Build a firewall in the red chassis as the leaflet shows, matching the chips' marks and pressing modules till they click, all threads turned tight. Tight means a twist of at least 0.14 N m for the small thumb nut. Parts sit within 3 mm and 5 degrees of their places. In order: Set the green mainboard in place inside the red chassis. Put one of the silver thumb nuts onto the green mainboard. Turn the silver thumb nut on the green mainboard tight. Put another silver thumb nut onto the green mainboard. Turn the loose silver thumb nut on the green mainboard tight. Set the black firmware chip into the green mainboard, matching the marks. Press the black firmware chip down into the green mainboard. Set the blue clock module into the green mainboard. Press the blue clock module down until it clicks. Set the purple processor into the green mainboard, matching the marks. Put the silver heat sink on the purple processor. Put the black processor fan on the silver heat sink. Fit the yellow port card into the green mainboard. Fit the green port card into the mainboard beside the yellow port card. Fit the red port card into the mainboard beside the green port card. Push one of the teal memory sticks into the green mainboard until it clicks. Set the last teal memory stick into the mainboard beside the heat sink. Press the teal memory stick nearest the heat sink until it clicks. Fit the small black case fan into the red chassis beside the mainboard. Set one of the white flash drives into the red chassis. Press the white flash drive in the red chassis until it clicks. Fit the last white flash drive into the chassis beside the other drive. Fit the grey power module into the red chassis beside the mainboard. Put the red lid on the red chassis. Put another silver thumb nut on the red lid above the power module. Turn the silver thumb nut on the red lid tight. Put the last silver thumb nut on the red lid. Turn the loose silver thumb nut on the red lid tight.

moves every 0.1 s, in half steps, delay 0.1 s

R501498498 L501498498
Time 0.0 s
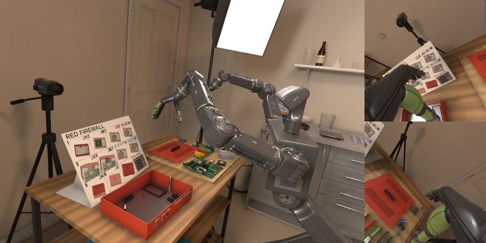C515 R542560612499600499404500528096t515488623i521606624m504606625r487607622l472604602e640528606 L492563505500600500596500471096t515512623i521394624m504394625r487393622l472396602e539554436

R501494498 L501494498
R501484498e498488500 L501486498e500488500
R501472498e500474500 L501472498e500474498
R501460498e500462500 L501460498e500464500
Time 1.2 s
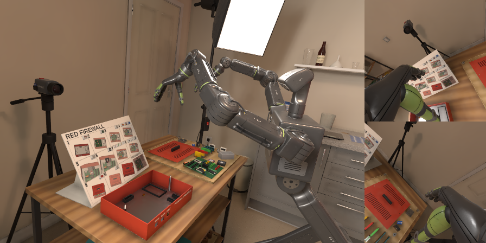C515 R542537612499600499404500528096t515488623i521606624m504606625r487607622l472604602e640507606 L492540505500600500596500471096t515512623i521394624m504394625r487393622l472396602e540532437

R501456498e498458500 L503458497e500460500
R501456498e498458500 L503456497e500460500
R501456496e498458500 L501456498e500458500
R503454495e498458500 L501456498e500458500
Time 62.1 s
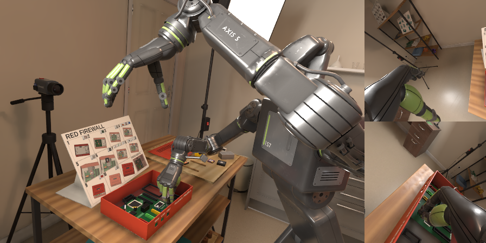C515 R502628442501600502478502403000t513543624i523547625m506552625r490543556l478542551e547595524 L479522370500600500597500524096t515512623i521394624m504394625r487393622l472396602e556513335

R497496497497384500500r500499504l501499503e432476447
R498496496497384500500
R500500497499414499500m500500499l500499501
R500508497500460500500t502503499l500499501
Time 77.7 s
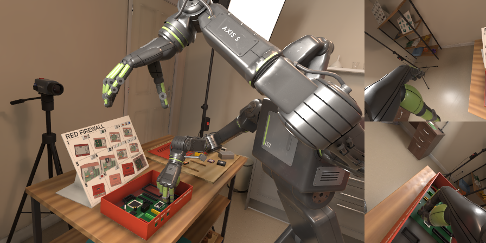C515 R502629443500600501484501401000t512543624i523546624m506552625r490542558l478541552e546594524 L479522370500600500597500524096t515512623i521394624m504394625r487393622l472396602e556513335

R498496496497382500500i501503501m499500500r500499503
R498498496499388499500l500500501
R501504496499428499500l500500501
R503510497500478500500t502503499
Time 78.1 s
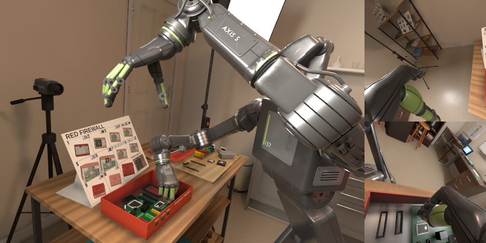C515 R501628442500600499561500421000t512543624i523547625m505552625r490541561l479540555e534589513 L479522370500600500597500524096t515512623i521394624m504394625r487393622l472396602e556513334

R504512501503538500500i501502500
R503512503503588500500t502505498m500499500
R504512504501610499500t503510497i500501500m500497500r500500498l500500499
R504512504500614500500t503512496i500500499m500496499r500500497l500501498e571528553
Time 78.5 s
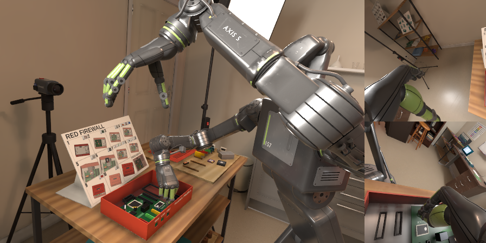C515 R502629442500600500528500404000t512543624i523545624m505552624r490541562l479540556e542592522 L480522370500600500597500524096t515512623i521394624m504394625r487393622l472396602e556513334

R504512504501614499500e568532533
R504512504501614499500t504512497i499497499r500501497l501501498e563540509
R506512503501614499500l500501498e559552481
R504512501501618499500t504511496r500501498e556564448
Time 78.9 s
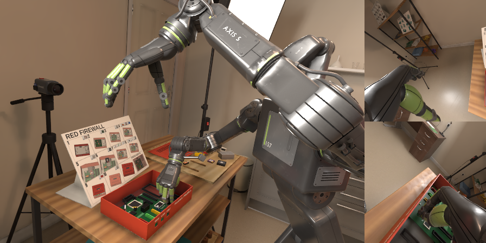C515 R503629441500600500448499414000t512544624i523545624m505552624r490542558l479541553e555600524 L480522369500600500597500524096t515512623i521394624m504394625r487393622l472396602e556513335

R503512503501620499500r500501498l500500498e549570418
R503512503501620499500
R503512503501620499500
R503510503501620499500
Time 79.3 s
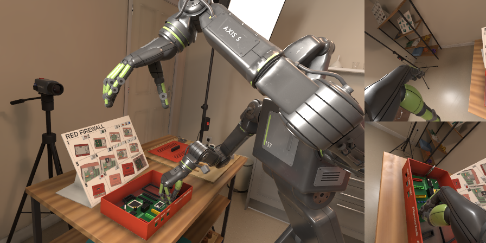C515 R503629441500600499401500484000t513544624i523545624m505552624r490543556l478541551e563614503 L480522369500600500597500524096t515512623i521394624m504394625r487393622l472396602e555513335

R504504504501586499500
R504496504501538499500
R503494506501476499500t503509497i499500499e493492529
R502496507500422500500
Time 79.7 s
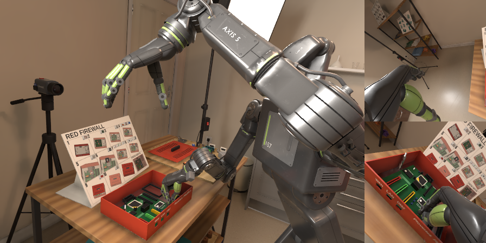C515 R503629441501600500404501529000t513544624i523546624m505553625r490543556l478541551e564616494 L479522369500600500597500524096t515512623i521394624m504394625r487393622l472396602e556513335

R502496507499392501500t503508497
R502496504497384500500t504509497
R499496501497382500500t504510497i500499499
R497496500497384500500t504510497m501496498
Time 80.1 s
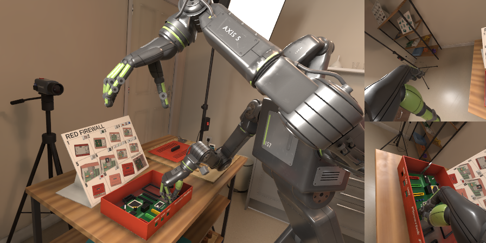C515 R503629442501600501412501452000t512544624i522546624m505552625r490543556l478541551e559606518 L480522370500600500597500524096t515512623i521394624m504394625r487393622l472396602e556513334

R496496502497386500500t503503500i501503501m501499500
R496496502497388500500t502502499i501504501m501500500r500499503l501499502e442444530
R496496502496388499500t502502499i502504501m500501500r500499504l501499504
R499496499497386497500t502502499r500499505l501499505
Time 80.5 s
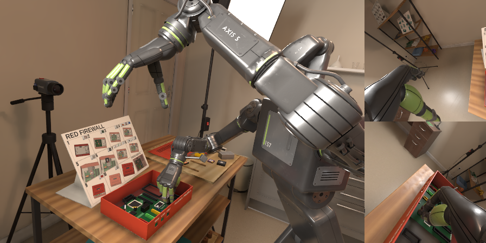C515 R502629442500600501478501403000t513543624i523547624m506552625r490542557l479541552e547594525 L479522370500600500597500524096t515512623i521394624m504394625r487393622l472396602e556513335

R497496497499384499500t502503499m499500500r500499504
R497496494497384500500t501503499
R500500494497412500500r500500501
R501508496500460500500m500499500r500500499l500500499
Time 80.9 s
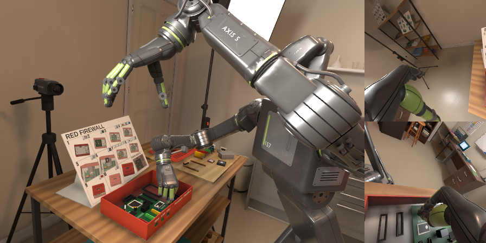C515 R501629442500600499558500418000t512543624i524546624m505553625r490541562l479540556e534589514 L479522370500600500597500524096t515512623i521394624m504394625r487393622l472396602e556513335

R503512500501520499500
R504512501503576500500t502505498i501502500m500499500
R504512504503608500500t503510496i500501499m500497499r500501498l500500499e567528560
R504512504501614499500t503512496m500496499r500501497l500501498e573528554
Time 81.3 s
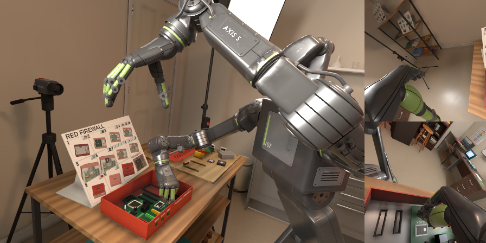C515 R502629442500600500534500406000t512543624i523545624m505552624r490541561l479540555e541592521 L480522370500600500597500524096t515512623i521394624m504394625r487393622l472396602e556513334

R504512504501614499500i499498499e568526541
R504512504501612499500t504512497i499497499r500501497l501501498e563534520
R506512503500614500500l500501498e561550491
R506512503501616499500e558564458
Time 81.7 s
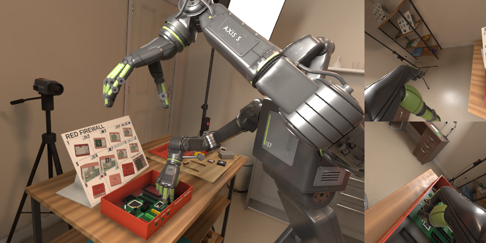C515 R502629442500600500454500411000t512544624i523545624m506552624r490542558l479541553e554599525 L480522369500600500597500524096t515512623i521394624m504394625r487393622l472396602e556513335

R504512501501620499500t504511496r499501498l500501498
R504512501501620499500
R503512503501620499500
R503512503501620499500
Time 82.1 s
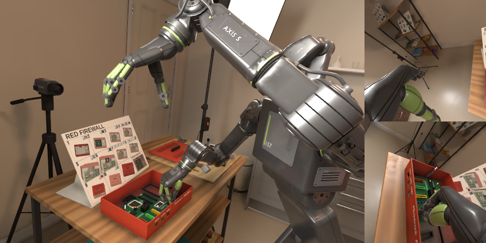C515 R503629441500600500403499478000t513544624i523545624m506552624r490543556l478542551e562613505 L480522369500600500597500524096t515512623i521394624m504394625r487393622l472396602e555513335

R503510503501598499500
R504510504501554499500
hold
hold
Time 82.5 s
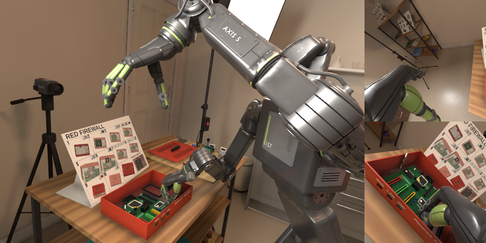C515 R503629441500600500405500532000t513544624i523545624m506552624r490543556l478542551e564616490 L479522369500600500597500524096t515512623i521394624m504394625r487393622l472396602e555513335

hold
R504502507
R504496507500494497500
R503496506499454499500m500495498e494488557
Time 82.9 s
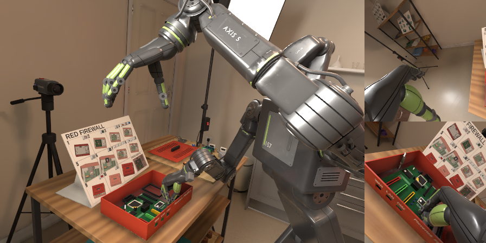C515 R503629441500600500405500532000t513545624i524546624m506553625r490543556l478542551e564616491 L480522369500600500597500524096t515512623i521394624m504394625r487393622l472396602e556513335

R500496506499410501500t503506498i499501500m500496499r500500501l500499501
R500496506499388501500r500499502
R500496506497382500500m500497499l501499502
R500496503497382500500r500499502l501499502
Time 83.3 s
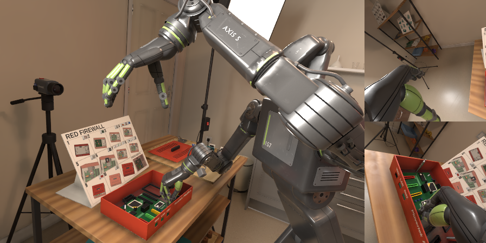C515 R503629442501600501406501467000t513544624i523546624m506552625r490542557l478541552e560608514 L480522370500600500597500524096t515512623i521394624m504394625r487393622l472396602e556513335

R499496501497384500500t503508498
R496496502496388499500t503505498i500501500m500498499l501500500
R494496500496388499500t503503500i501503501m500499500r500500501l500500501e443450518
R496496499497388500500t502502499m500500501r500500502l500499502
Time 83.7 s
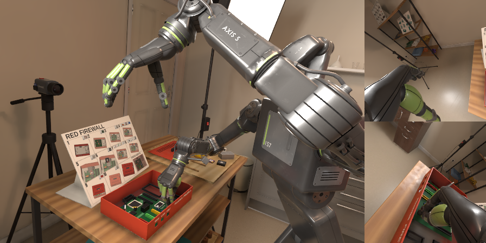C515 R503629443500600501464501407000t512543624i523546624m506552625r490542558l479541553e549595526 L479522370500600500597500524096t515512623i521394624m504394625r487393622l472396602e556513335

R497496497497386500500m500499500r500499503
R498496496499384499500t502502499i501503501m500501500r500499503l501499502
R498498496499388499500l501500502
R498504496499426499500t502503499m500500499
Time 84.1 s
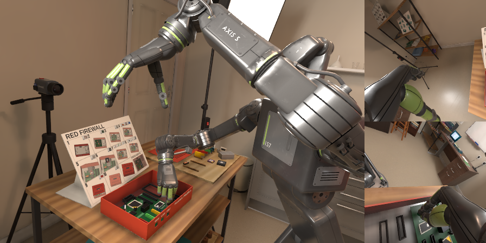C515 R502629442500600500546500411000t513543624i523547625m506553625r490541562l479539556e535589515 L479522370500600500597500524096t515512623i521394624m504394625r487393622l472396602e556513335

R503510497500476500500i501502500m500499500l500501500
R504512501501538501500r500500499
R506512503503588500500t501503499l500500499
R504512504501610499500t502507497i501502500m500499500e567528560
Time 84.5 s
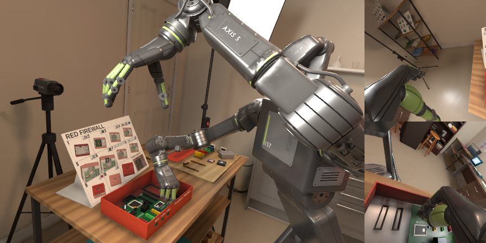C515 R502629442499600499547500412000t512542624i523545624m506552624r490541562l478540556e538591519 L480522369500600500597500524096t515512623i521394624m504394625r487393622l472396602e556513334

R504512504501614499500t503512496i500500499m500497499r500501498l500500498e571528550
R504512504501614499500m500496499r500500497l501501498e566528534
R504512504501614499500i499498499r500501497l501501498e563536512
R506512503501616499500t504511497i499497499r500501497l501501498e559554481
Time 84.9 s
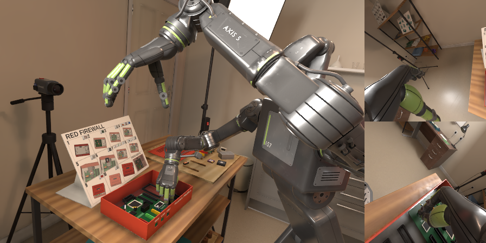C515 R502629442500600500467500406000t512544624i523545624m506552624r490541559l479541554e552597526 L480522370500600500597500524096t515512623i521394624m504394625r487393622l472396602e556513335

R506512503501618499500l500501498e556566448
R506510503501618499500r500501498
R504512501501620499500t504509497i499501500
R506512500501620499500t504510496i499497499l500500499
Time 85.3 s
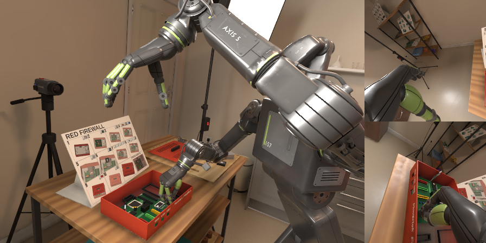C515 R502629442499600500407499463000t513544624i523545624m506553624r490542557l478542552e561611510 L480522370500600500597500524096t515512623i521394624m504394625r487393622l472396602e555513335

R507510498500620497500t504511496
R507504498500586497500i499497499
R506496497
R504496501500478500500e492494523
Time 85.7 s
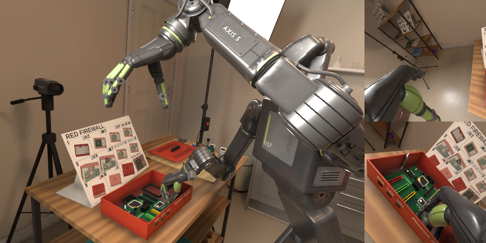C515 R503629441500600500405500531000t512544624i523545624m506554625r490542556l478542551e564616491 L479522369500600500597500524096t515512623i521394624m504394625r487393622l472396602e555513335

R503496503500430500500t503507498i499499499m500495498
R502496504500404500500i500501500l500500501
R502496504497396500500t503507498r500500501
R499496504497396500500t503507498i500501500
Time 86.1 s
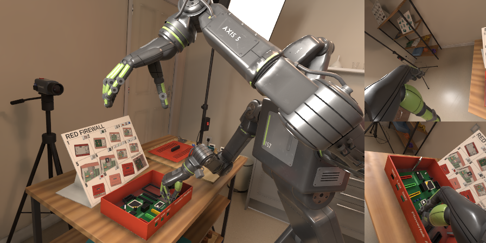C515 R503629442501600502402501479000t512544624i523546624m506553625r490543556l478542551e561611510 L480522370500600500597500524096t515512623i521394624m504394625r487393622l472396602e556513335

R497496503497396500500m500497499r500499502l501499502
R497496500497396500500t503507498
R497496500496398499500t503507498
R499502501496428499500t502502499i501504501m500499500r500500501l500500501
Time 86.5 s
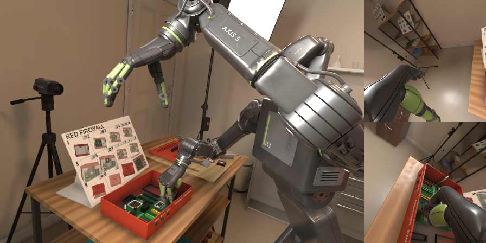C515 R503629442500600502445502416000t512543624i523546624m507552625r490542559l479541553e552598525 L479522370500600500597500524096t515512623i521394624m504394625r487393622l472396602e556513335

R499510501m499500500r500500503l500499502
R503512500499524501500t502502499r500499503l500499503
R504512498500572500500t503506498i501502500m500499500r500499503
R504512498501598499500t504511496i500500499m500496499r500500499l501500500
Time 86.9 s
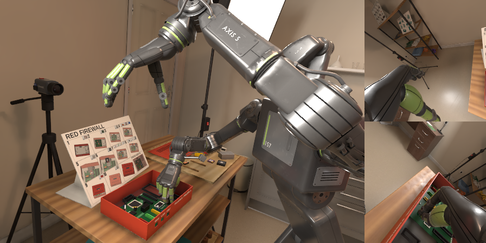C515 R502629442499600500452500412000t512542624i522545624m506552624r490541561l478540556e554599525 L480522370500600500597500524096t515512623i521394624m504394625r487393622l472396602e556513335

R504510498500606497500t504512496r500500497l501501498
R506510500500608497500m500495499
R506510500501608499500r500500497l500501498
R507510498501608499500i499497499r500501497l500500498
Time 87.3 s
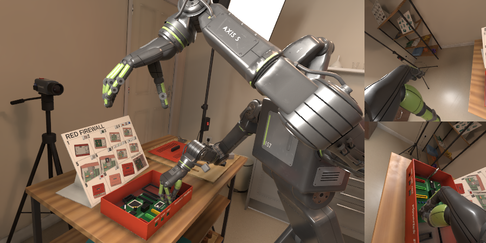C515 R502629442500600500404500470000t512543624i523545624m506553624r490541559l479540554e562612508 L479522370500600500597500524096t515512623i521394624m504394625r487393622l472396602e556513335

R507512498501606499500l500501498
R507510498500576497500l500501498
R507510498500534497500r499501499
hold
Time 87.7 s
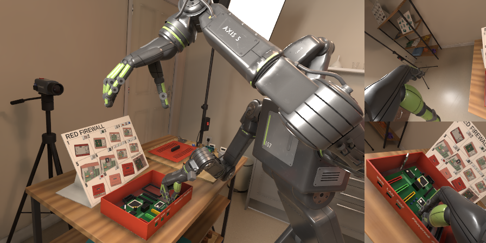C515 R503629441500600500405500532000t512543624i523545624m507553624r490542557l478542552e564616491 L480522369500600500597500524096t515512623i521394624m504394625r487393622l472396602e555513335

Rr499501499
hold
R507504498t504508497i500501500m499497499r500500501l500500501
R506494500t504497500i502511503m500505501l501498503
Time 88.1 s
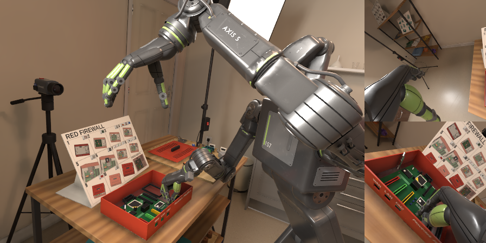C515 R503629441500600500405500532000t512543624i523545624m507553624r490543556l478542551e563616491 L480522370500600500597500524096t515512623i521394624m504394625r487393622l472396602e556513335

R501492501496472499500t503486501i501518502m500511501r500498506l500499505
R494492503489432498500t503484501i502518502m500512501l501498506
R495494506486408495500i501513500
R496494504487402493500i500510499m500504500r500500502l501499503
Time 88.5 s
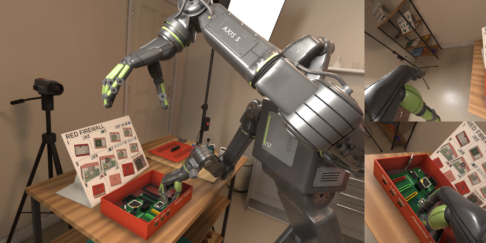C515 R502629441503600497400503500016t515531624i524561626m506564626r490541562l478540557e563614503 L480522369500600500597500524096t515512623i521394624m504394625r487393622l472396602e556513335

R497496503488402492500i499504499r500500502
R496496499488402489500l500500502
R494494497490402488500r500500502l500500501
R496494496492402488500r500500502
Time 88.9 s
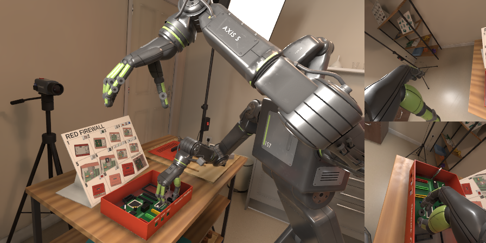C515 R502629441514599496427508432024t515528624i523566625m506566625r490541564l479539559e554604518 L479522370500600500597500524096t515512623i521394624m504394625r487393622l472396602e556513335

R498496496495402487500
R498496496498404487500
R498500496500432492500
R501510496500470494500
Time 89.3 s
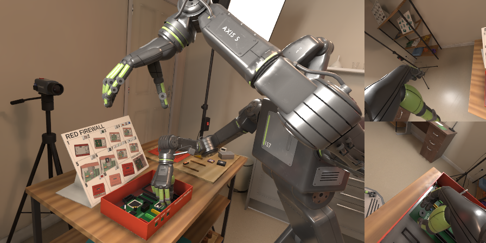C515 R502628441523597507489510401024t515527624i523566625m506566625r490541566l478539560e541596514 L479522370500600500597500524096t515512623i521394624m504394625r487393622l472396602e556513335

R504518498
R503518500
R501512501
hold
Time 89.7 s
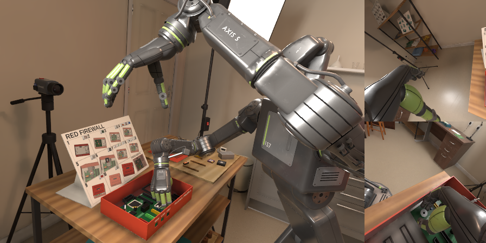C515 R502632441524597509496510401024t515527624i523566625m506566625r490541566l478539560e541597513 L480522370500600500597500524096t515512623i521394624m504394625r487393622l472396602e556513334

hold
hold
Rt500502500i500499500m500497500
Rt500505500i500496500m500495500
Rm500495500
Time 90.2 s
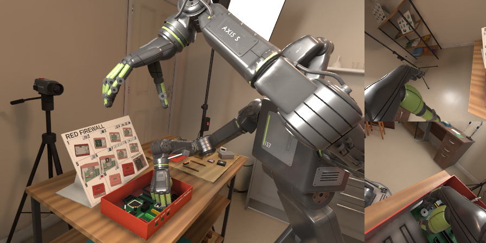C515 R502632441524597509496510401022t515528624i523566625m506565625r490541566l478539560e541597513 L479522370500600500597500524096t515512623i521394624m504394625r487393622l472396602e556513335

Rt500505500i500496500m500499500
Rt500504500i500496500
Rt500499500i500496500
Ri500498500
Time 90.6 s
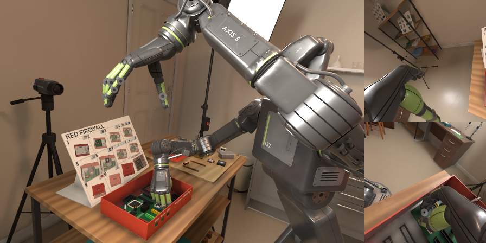C515 R502632441524597509496510401015t515532625i523561625m506564626r490541566l478539560e541597513 L479522370500600500597500524096t515512623i521394624m504394625r487393622l472396602e556513335

Rt500508498i500497499m500495498
Rt501518494i499493497m499491496r500500497l501500497
Rt501516495
Rt501517494i499493497m500491496r500500497
R500498500500534503500t502517494r500500497l501500497
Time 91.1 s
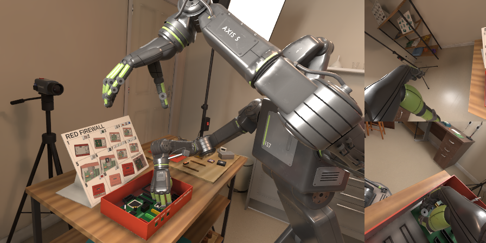C515 R502633441524597509496510401012t515534624i524560625m506562625r490540563l479539557e541597513 L479522370500600500597500524096t515512623i521394624m504394625r487393622l472396602e556513335

R497500500500580503500t502518494i498493498e552526526
R497500503499604501500t502519493r500500497
R499498504499610501500t504522492i498492497m499490496r500501497l500500498
R499500504501612501500t506524490i498490496m498488495l500500498e568542492
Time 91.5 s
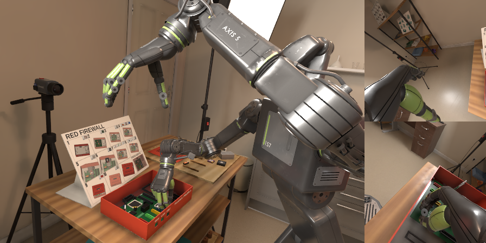C515 R502633441524597495442510419012t512534624i524559625m507563625r490540560l479539555e554603518 L480522370500600500597500524096t515512623i521394624m504394625r487393622l472396602e556513334

R499500504500614500500m498486494r500501497l500501498
R497498506500616500500t509524491i498491497r500501498l500501498
R499498507501614501500
R500498506501582501500t511524491m500488495r500501499l500501499
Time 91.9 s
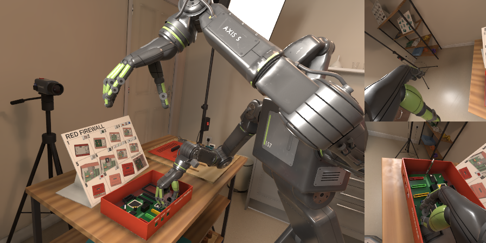C515 R502633441513597478401511489010t510535623i524558625m505560624r490542557l479540552e567614507 L480522369500600500597500524096t515512623i521394624m504394625r487393622l472396602e556513335

R500498503501536501500t513525490i497490496r500501499
R500498500m500494497l500501499
hold
Rt513522492m500495498
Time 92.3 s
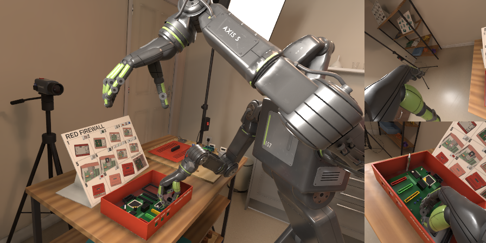C515 R502633442506597476402510515008t509535623i524560625m506558623r490542556l478541551e569615503 L480522370500600500597500524096t515512623i521394624m504394625r487393622l472396602e555513335

Rt506510497i499495498m500498499
R499498499500498500500t500499500i501500500m500501500l500500501
R497498497500466500500t500497500i500502500m500502500
R496500496501422499500t500496500i500505500m500504500
R496500496501396499500t501497500m500504500
R497498497500390500500i500503500m500503500
